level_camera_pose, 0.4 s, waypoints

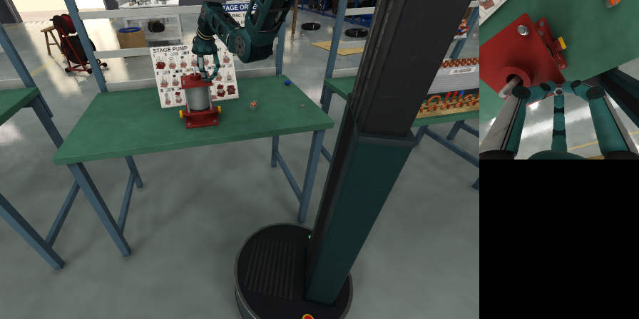R -143 336 997, 1 100 -3, 70 -3 -71, 13, tips 0 -15 153, 12 7 152, -13 7 153. Base. Camera 1328, -2 62 79, 100 3 0
R464584499501600497570497429013t500500500i500500500m500500500 B500500500

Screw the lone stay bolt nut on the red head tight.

R464584499502600498589497454019t500497499i503502500m498502499
